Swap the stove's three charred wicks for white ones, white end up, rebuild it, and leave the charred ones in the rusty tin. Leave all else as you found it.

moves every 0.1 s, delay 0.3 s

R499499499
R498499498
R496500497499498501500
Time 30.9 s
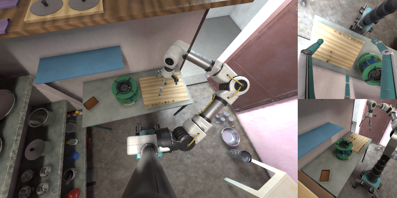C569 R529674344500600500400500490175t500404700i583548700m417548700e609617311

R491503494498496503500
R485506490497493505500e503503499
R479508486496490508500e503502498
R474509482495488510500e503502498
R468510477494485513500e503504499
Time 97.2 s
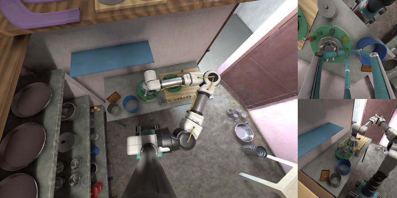C569 R496714347486599508408490461023t500482699i516509700m484509700e599636326

R563508497498495495500e544509461
R563510497498496496500e541512459
R563512497498495496500e539513457
R562514498499495496500
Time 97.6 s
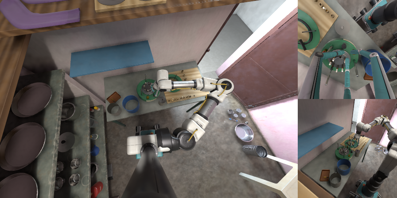C569 R519717347490599505410494456023t500482699i516509700m484509700e615639314

R561518498499495495500
R559523498498495495500
R554529498498496496500
R547536497498496496500
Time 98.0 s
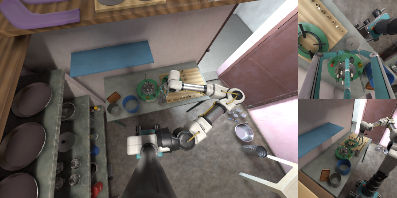C569 R542721347494600503413496451023t500482699i516509700m484509700e627644299

R532543498499496496500
R517546499e503512495
R505543499
R500534499
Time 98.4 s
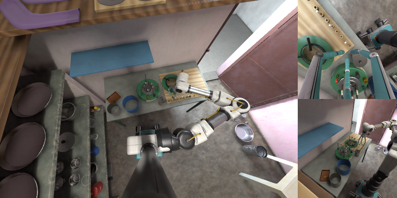C569 R561732347498600500416499446023t500482699i516509700m484509700e633650290

R499520498
hold
R499501499
hold
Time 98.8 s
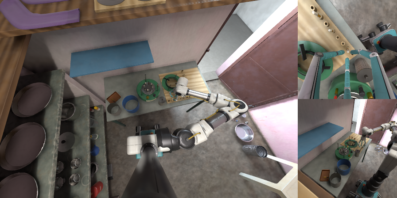C569 R564747346500600500417500445023t500482699i516509700m484509700e633654291

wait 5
R498498499
hold
hold
R497506499
R497513499
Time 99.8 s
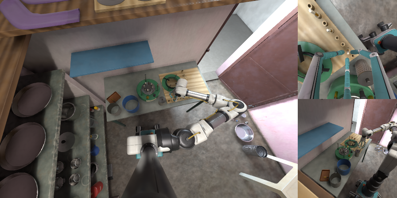C569 R564749347500600500417500445023t500482699i516509700m484509700e633654291

R497517498
R498514498t500503500i497498500m503499500
R498510498t500505500i496497500m505497500
Rt500505500i496497500
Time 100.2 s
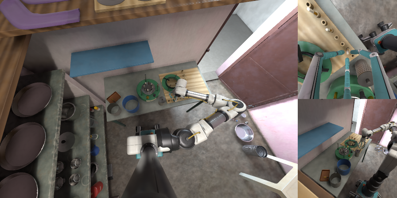C569 R563751347500600500417500445023t500482699i516509700m484509700e632655292

R499502499t500505500i495497500m505497500
Rt500501499i498499499m502499499
Rt500505498i493496497m507496497
Rt500502500i498499500m502499500
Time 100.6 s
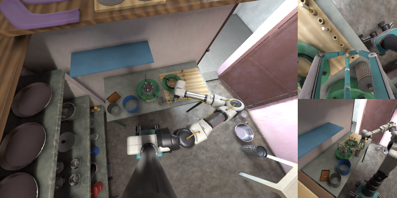C569 R563755346500600500417500445013t500487699i512506700m489506700e632656292

Rt500502500i497499499m503498499
R499497499t500505498i492496497m508496497
R499488499t500509496i487492494m513493494
R498477500i488493495m512493495
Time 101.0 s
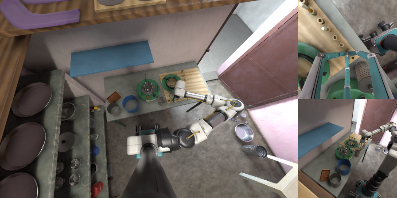C569 R563755346500600500417500445007t500490699i509505699m492505699e632656292

R492469502
R482465505
R468463509e487484523
R457460514
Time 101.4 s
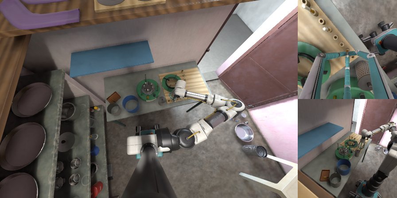C569 R563751346500600500417500445004t500491698i507504698m493504698e632655292

R449460516
R446461517
R443463518
R443464519e460478540
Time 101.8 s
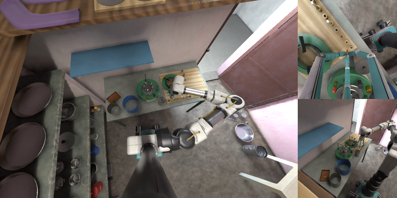C569 R552738350500600500417500445004t500491698i507504698m493504698e625649303

R441467519
R441470519
R440475519
R441481519
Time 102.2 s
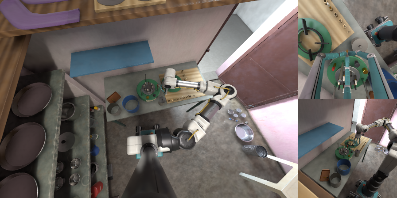C569 R535727356501600500417500445004t500491698i507504698m493504698e615643314

R450494516e458495525
R461506512
R478518506
R490524502
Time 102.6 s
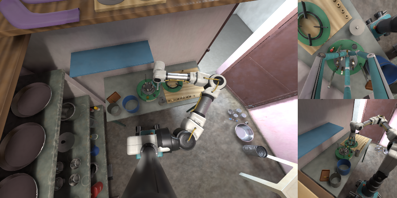C569 R512717363501600500417500445004t500491698i507504698m493504698e593636329

R498518500
R499509499
hold
hold
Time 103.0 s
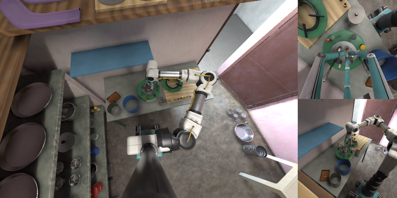C569 R505722366501600500417500445004t500491698i507504698m493504698e589639332

hold
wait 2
R499502499
R498504499
R498506499
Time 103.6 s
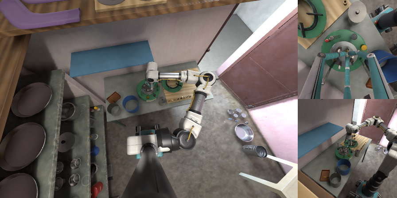C569 R504725366500600500417500445004t500491698i507504698m493504698e589640332

R498506499
R499508499
R499510499
R500513499
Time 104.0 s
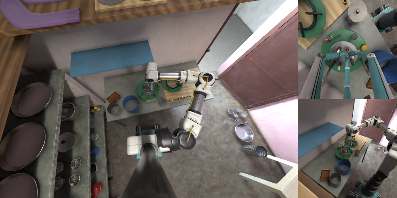C569 R504727366500600500417500445004t500491698i507504698m493504698e588641332

R500515498
R500515498
R500513498
R500508499e500501500
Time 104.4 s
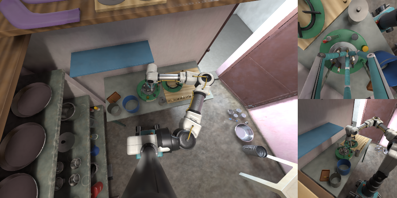C569 R504731366500600500417500445004t500491698i507504698m493504698e588644333

hold
R499500499
hold
hold
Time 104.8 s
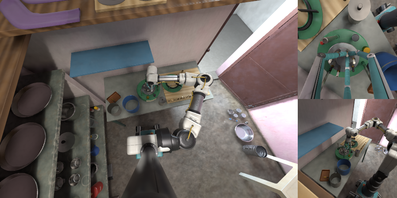C569 R505736366500600500417500445004t500491698i507504698m493504698e588645333

R499498499t500505498i491495496m509495496
R499497499t500502500i497498499m503498499
Rt500499500i501500500m499500500
R499496499t500499500i501501500m499501500
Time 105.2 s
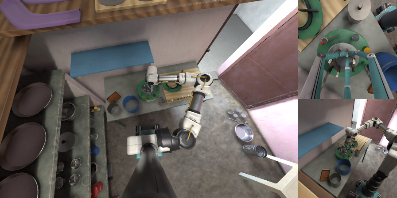C569 R504736366500600500417500445004t500491698i507504698m493504698e588645333

R499488499t500498500i502501500m498501500
R496479499500501500500t500498500i502501500m498501500
R484475501500505500500t500495500i505503500m495503500
R471477502500509500500i505503500m495503500
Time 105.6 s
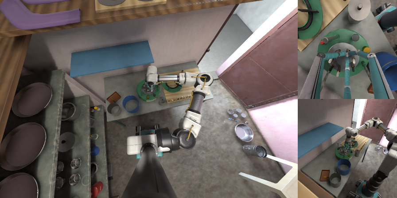C569 R505734366500600500417500445008t500489698i509505699m491505698e588645333

R460483504500511500500t500496501i504503501m495503501
R457489503500511500500t500497501i503502501
R467501502500509500500
R480510501500506500500
